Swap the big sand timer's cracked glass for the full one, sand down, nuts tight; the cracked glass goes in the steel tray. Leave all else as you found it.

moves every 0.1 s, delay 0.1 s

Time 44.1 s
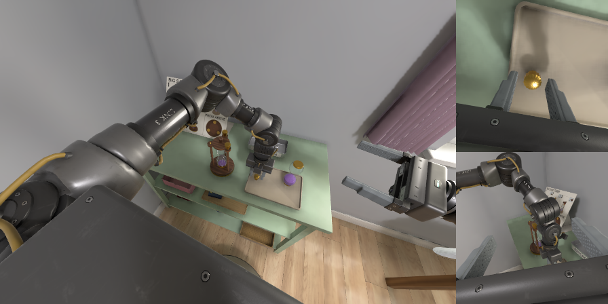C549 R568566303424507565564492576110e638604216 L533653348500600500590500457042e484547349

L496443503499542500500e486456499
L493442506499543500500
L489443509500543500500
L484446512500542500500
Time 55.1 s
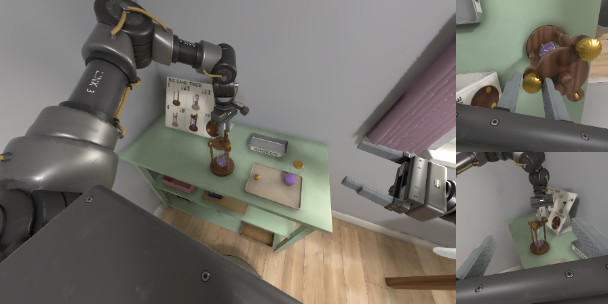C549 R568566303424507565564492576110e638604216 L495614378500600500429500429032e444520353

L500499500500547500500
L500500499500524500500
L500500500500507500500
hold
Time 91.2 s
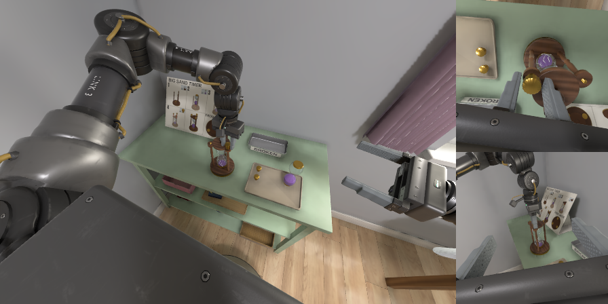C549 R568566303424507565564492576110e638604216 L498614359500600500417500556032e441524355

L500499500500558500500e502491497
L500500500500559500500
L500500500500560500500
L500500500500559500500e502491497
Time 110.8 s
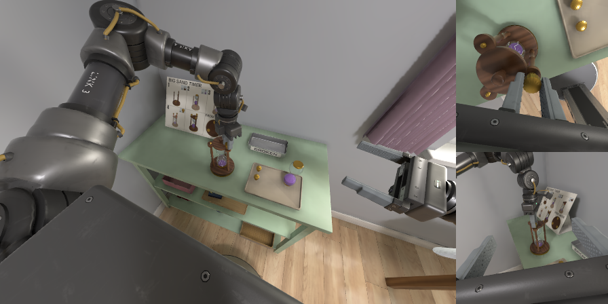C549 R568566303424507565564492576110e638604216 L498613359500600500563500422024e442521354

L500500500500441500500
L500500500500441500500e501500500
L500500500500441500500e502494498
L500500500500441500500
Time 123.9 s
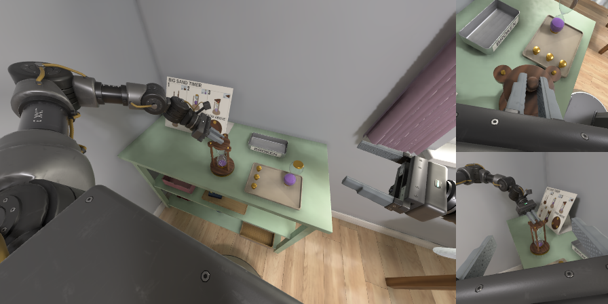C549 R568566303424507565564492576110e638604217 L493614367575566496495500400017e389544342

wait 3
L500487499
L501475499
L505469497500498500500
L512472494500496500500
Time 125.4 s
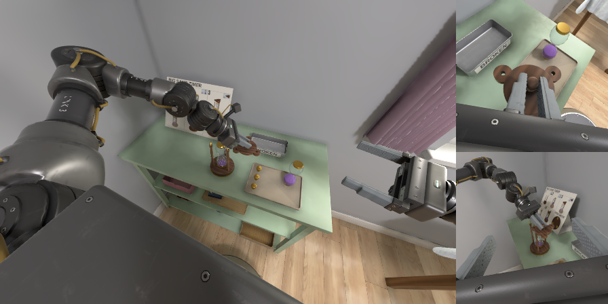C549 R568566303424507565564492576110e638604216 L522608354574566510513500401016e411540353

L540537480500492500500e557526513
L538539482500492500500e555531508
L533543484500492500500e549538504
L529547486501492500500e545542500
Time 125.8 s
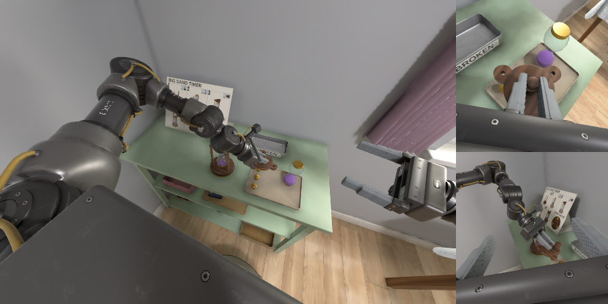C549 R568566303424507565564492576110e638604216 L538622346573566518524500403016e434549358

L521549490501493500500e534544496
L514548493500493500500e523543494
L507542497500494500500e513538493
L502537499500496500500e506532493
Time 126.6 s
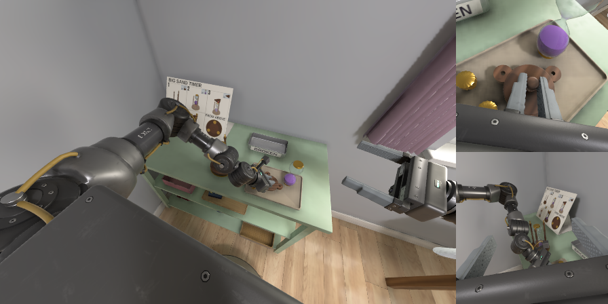C549 R568566303424507565564492576110e638604216 L549653341570566528537500407016e451576355

hold
hold
L500500500500500500524
hold
hold
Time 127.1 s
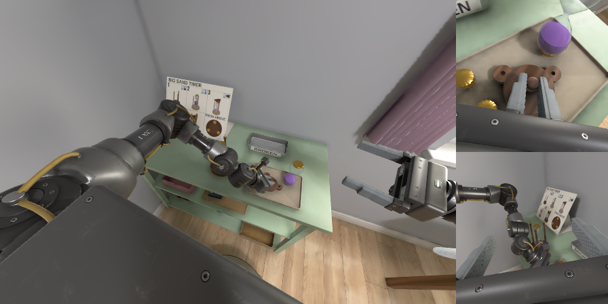C549 R568566303424507565564492576110e638604217 L549654341570566528537500407020e451577355

hold
L497491498500500500511
L491474496500501500500
L485460496500503500500
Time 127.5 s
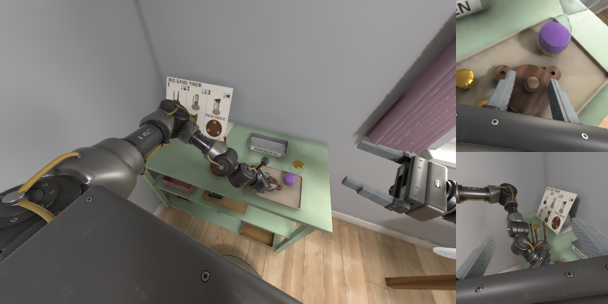C549 R568566303424507565564492576110e638604216 L548653341570566528537500407051e450576355

L480453497500506500500e476459509
L475453499500507499500e469457507
L471456503500508499500
L467460507500508500500
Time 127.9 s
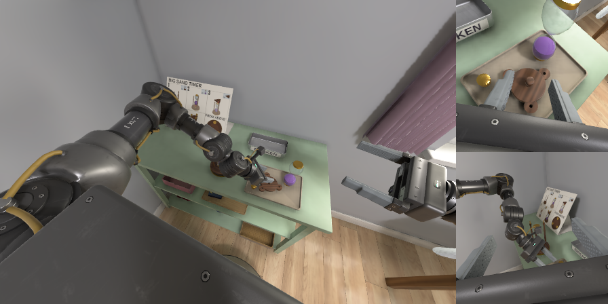C549 R568566303424507565564492576110e638604216 L541636340572565523531500405051e441562358

L463462512500508500500
L460467515500508500500
L458472518500508500500
L457478521500508500500e441484480
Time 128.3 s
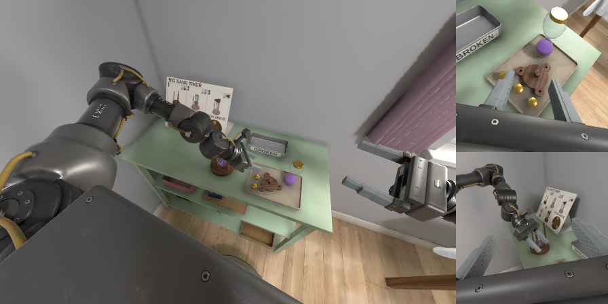C549 R568566303424507565564492576110e638604216 L526620344574565515520500402051e420549356

L456482524500508499500e446486477
L455487527500508499500e449491475
L456490527500508500500
L458494527500508500500
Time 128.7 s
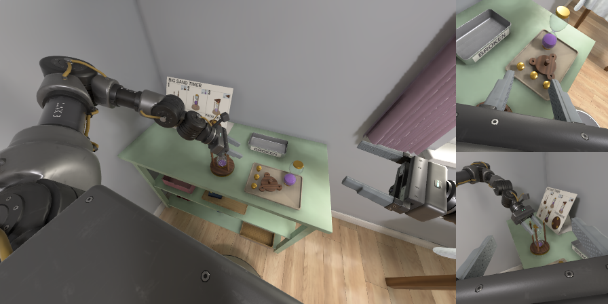C549 R568566303424507565564492576110e638604216 L509613353576564507509500400051e397543347

L460496527500507500500
L465499524500506500500
L471501521500505500500
L480501515500504500500
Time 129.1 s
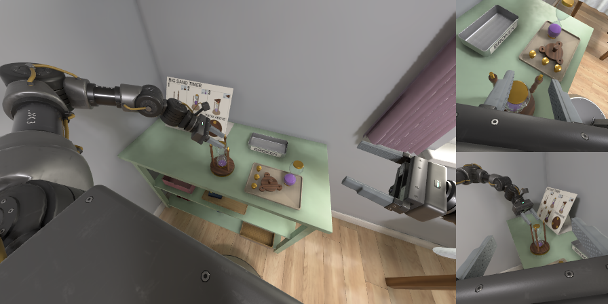C549 R568566303424507565564492576110e638604216 L492611364577564499499500400051e385544339

L491501507
hold
L500500500500500500500
hold
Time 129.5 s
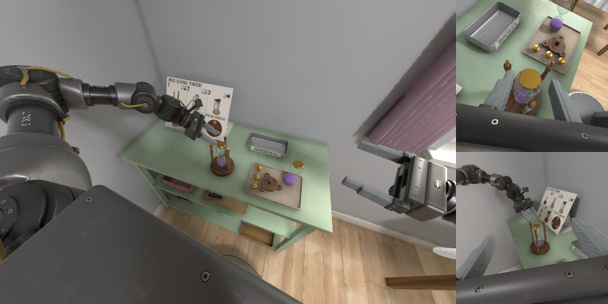C549 R568566303424507565564492576110e638604216 L487611368577564497495500400051e383544337

L500500500
L501501500
L505507499
L510514499
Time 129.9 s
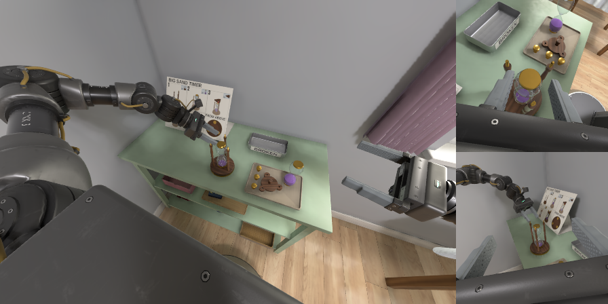C549 R568566303424507565564492576110e638604216 L487611368577564496495500400051e383545337

L512517499
L511515500
L508512500e509501507
L505509500
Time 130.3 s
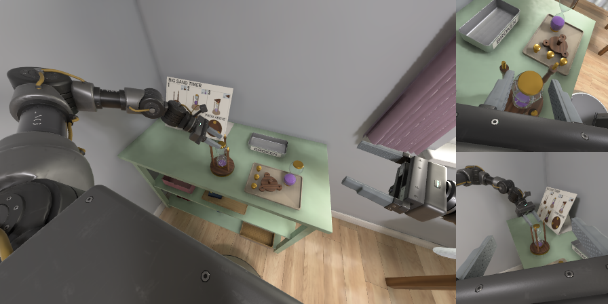C549 R568566303424507565564492576110e638604216 L491617367577564496495500400051e387547340

L503505500
hold
hold
hold
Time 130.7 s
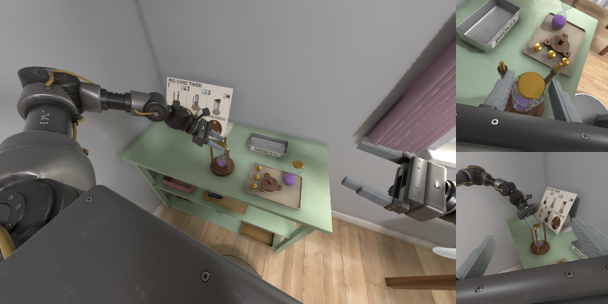C549 R568566303424507565564492576110e638604216 L493620367577564496495500400051e389547342

L500499499500500500460
L500499499500500500460
L500500500500500500460
L500500500500500500460
L500501500500500500490
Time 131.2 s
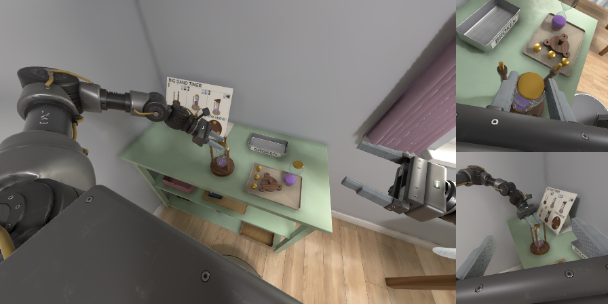C549 R568566303424507565564492576110e638604216 L493620367577564496495500400040e389547342

L500501500500500500490
L500498500500500500490
L500485500
L500469500
L500453500500498500500
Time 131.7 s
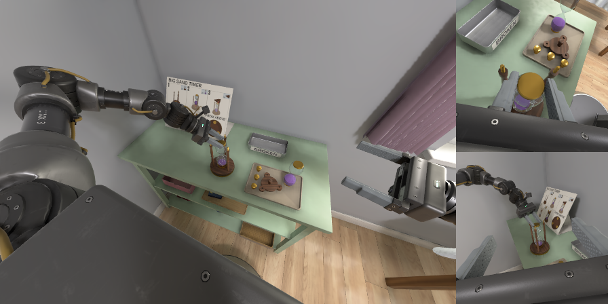C549 R568566303424507565564492576110e638604216 L493616367577564497496500400039e388546341

L500444500500495500500
L500441501500492500500e491478489
L501441502500489500500e492476489
L501445503500488500500
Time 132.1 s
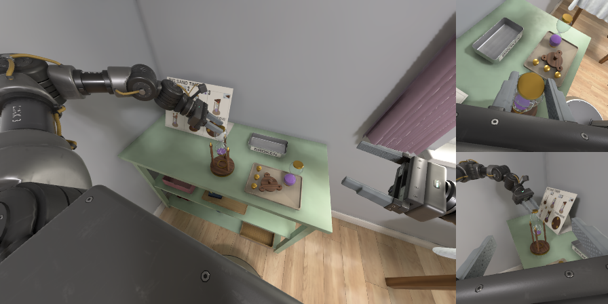C549 R568566303424507565564492576110e638604216 L493594368577564503504500400039e384539338

L501453503500489500500
L506469504500492500500
L513485507500493500500
L526503514500492500500
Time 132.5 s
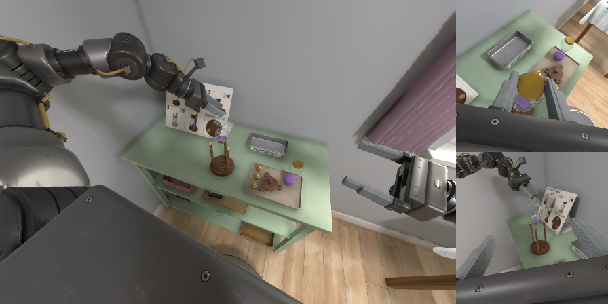C549 R568566303424507565564492576110e638604217 L494577369575564514518500402039e383531335

L537514520500490499500
L545521524500488500500e546495528
L548524525500487500500e552496528
L548524525501487500500e555499526
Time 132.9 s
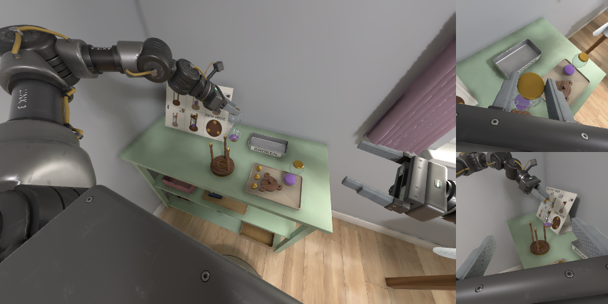C549 R568566303424507565564492576110e638604216 L509583377573564524532500405039e396528343

L547525525501486500500e556503523
L546525525500486500500e559506520
L547526525500486499500
L547526525501487499500
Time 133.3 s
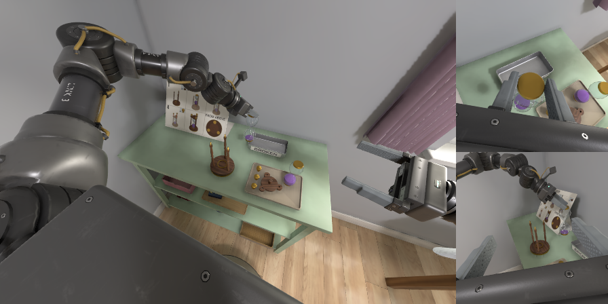C549 R568566303424507565564492576110e638604216 L528593388567564537549500413039e420529353

L546526525501487500500
L543525523500487500500
L540523521500488500500
L534519518501490500500
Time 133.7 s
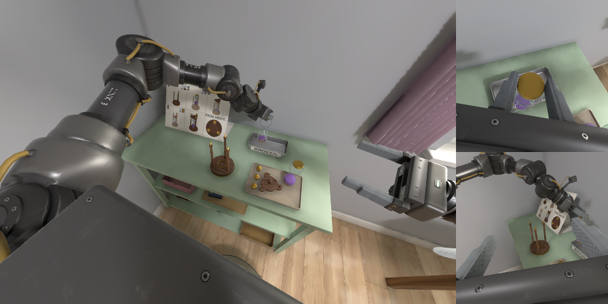C549 R568566303424507565564492576110e638604216 L546604398559564549564499423039e444535357

L527515514501492500500
L515508508500495500500
hold
L499500501
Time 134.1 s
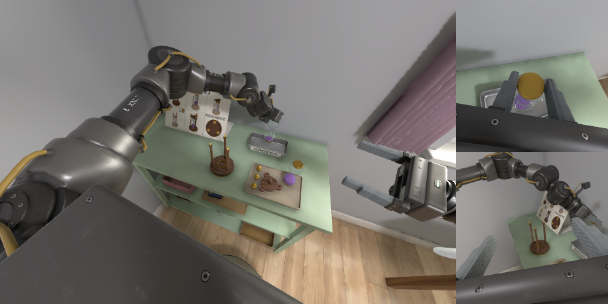C549 R568566303424507565564492576110e638604216 L556609403554564554571500429039e459541356

hold
hold
hold
L500512500501500500500e503504500
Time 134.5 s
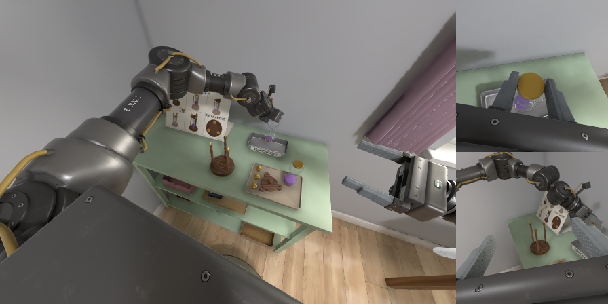C549 R568566303424507565564492576110e638604216 L556609403554564554571500429039e460541356

L499524500
L499529500
L499526500500500501500
L500520500
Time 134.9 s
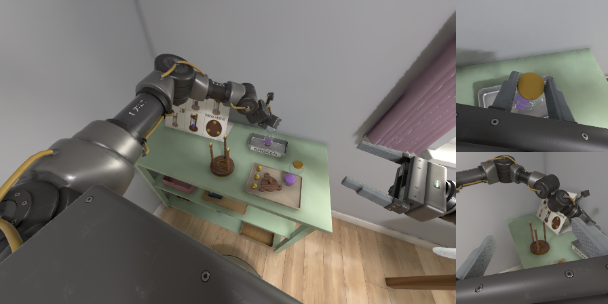C549 R568566303424507565564492576110e638604216 L556618403554564555571500429039e461546357

L500515499
L500508499
hold
hold
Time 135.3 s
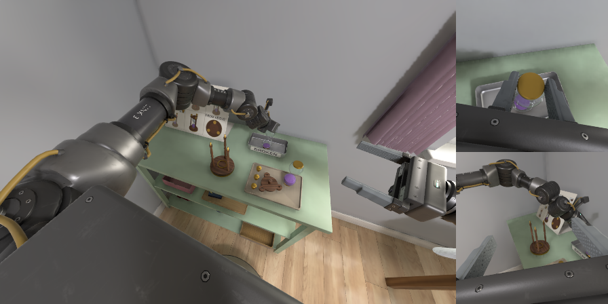C549 R568566303424507565564492576110e638604217 L556624403554564555571501429039e462550357

L500501500500500500500
hold
L500501500500500500516
hold
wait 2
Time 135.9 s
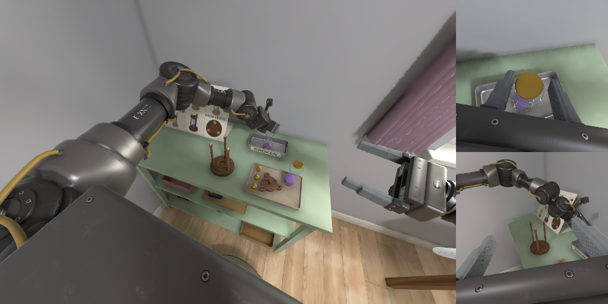C549 R568566303424507565564492576110e638604216 L556624403554564555571501429055e462550357

L500493499
L500483497500501500500
L502476490500503500500
L504479477500506500500
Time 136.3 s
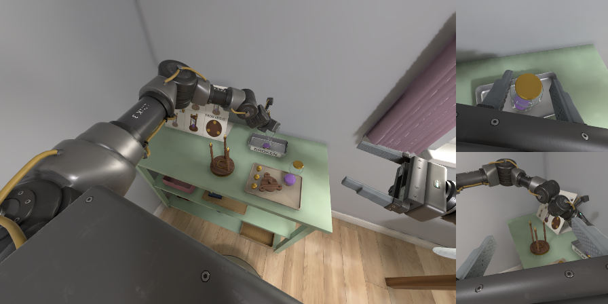C549 R568566303424507565564492576110e638604216 L556621402554564555570501429055e462548357

L507485462500509500500
L509491451499511500500e495486499
L510494445499513500500
L510497442499513500500
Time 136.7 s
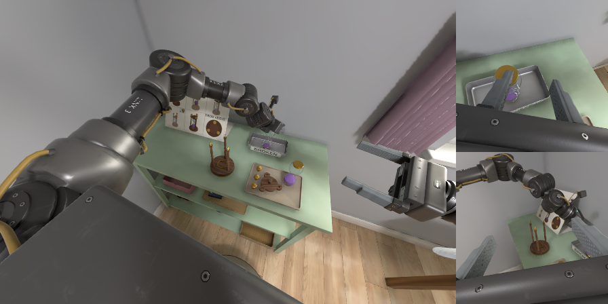C549 R568566303424507565564492576110e638604216 L558614389560564548562501422055e459542357

L511499441500513500500
L511501441500513501500
L510502444499513501500
L509502448499512500500e510499498
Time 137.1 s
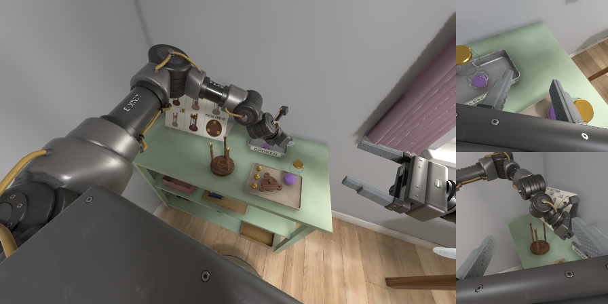C549 R568566303424507565564492576110e638604217 L563613365567565536547501412055e461540356

L508503453499510500500e511498497
L506503459499509500500
L504502472500506500500
L502500487500504500500
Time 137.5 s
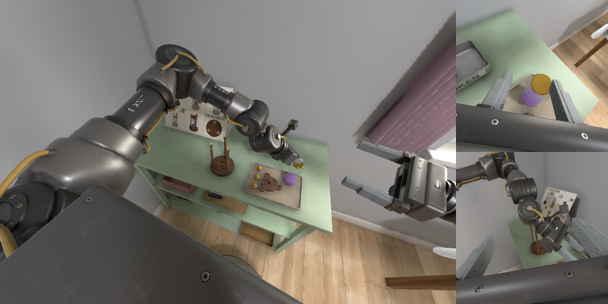C549 R568566303424507565564492576110e638604217 L566615346572565525533500406055e465540355

L501500497
hold
hold
L504507501
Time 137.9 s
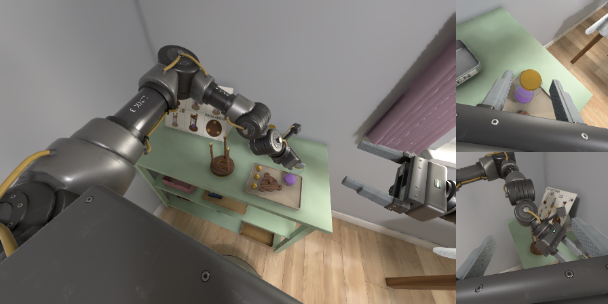C549 R568566303424507565564492576110e638604216 L566615342572565523530500405055e466541355

L509514502
L510518502
L510516502
L507513502
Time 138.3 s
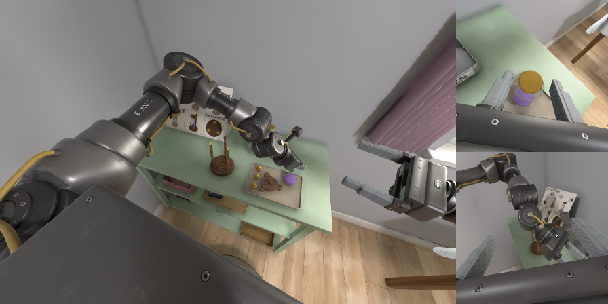C549 R568566303424507565564492576110e638604217 L569619343572565523530500405055e468545355

L505509501
L503505501
hold
hold
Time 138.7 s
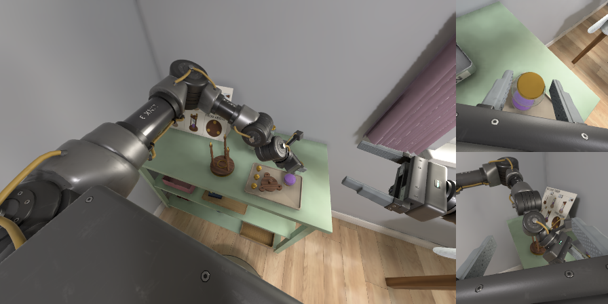C549 R568566303424507565564492576110e638604217 L572623343572565523530500405055e470548354

hold
L499500500500500500460
L499500500500500500460
L500500500500500500460
L500500500500500500460
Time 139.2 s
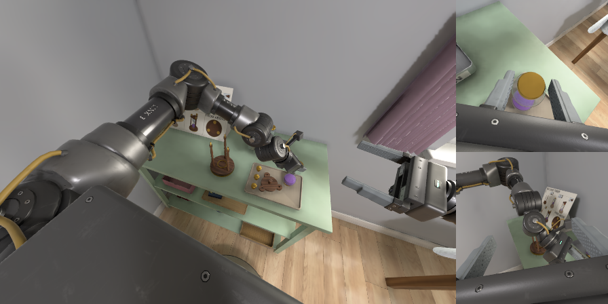C549 R568566303424507565564492576110e638604217 L572624344572565523530500405043e470549354

L500501500500500500490
L500501500500500500490
L500494500500500500490
L500481500
L499464500500501500500e496470499
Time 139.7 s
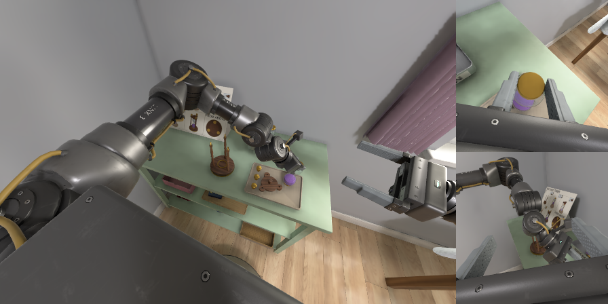C549 R568566303424507565564492576110e638604216 L572623343572565523530500405039e470548354

L496451500500503500500e489461499
L490447502500505500500e481459499
L483447505500506500500e470461500
L474452508500506500500e462466500
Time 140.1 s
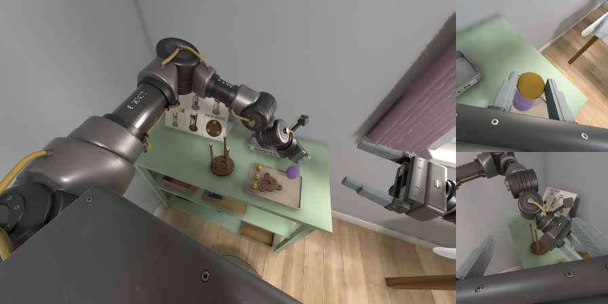C549 R568566303424507565564492576110e638604217 L570606344573565520526500404039e466534354

L466456510500505500500e454471500
L460462512500505499500e448478499
L457468513500506499500
L453473515500506500500
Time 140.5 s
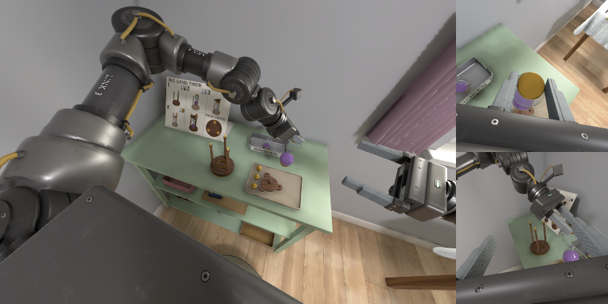C549 R568566303424507565564492576110e638604216 L557588347574565514519500402039e448522354

L450478515500506500500
L449482516500505500500
L448485516500505499500e441503488
L448487516500506499500e443504485
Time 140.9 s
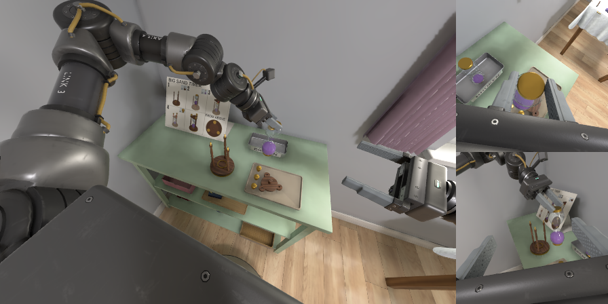C549 R568566303424507565564492576110e638604216 L538579353575566508511500401039e424520352

L447491516500506500500
L447493516500505500500
L447495517500505500500
L451497516500505500500
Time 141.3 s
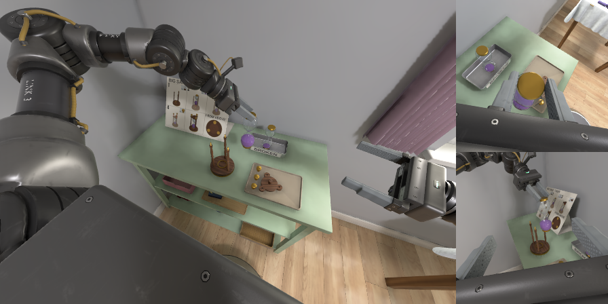C549 R568566303424507565564492576110e638604216 L516575360576565503504500400039e402523345

L456499514500505500500
L463500512500504500500
L470501510500503500500e480504487
L479501507500502500500e487502491
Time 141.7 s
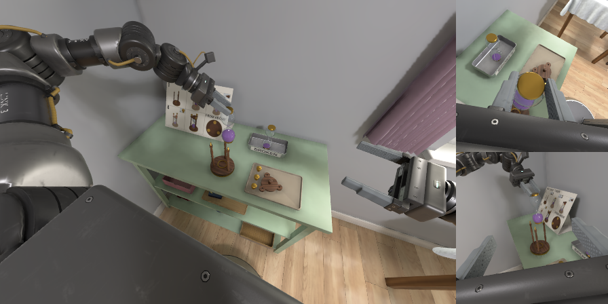C549 R568566303424507565564492576110e638604216 L498574365576565498497500400039e389529338

L490500503
hold
hold
L500499500
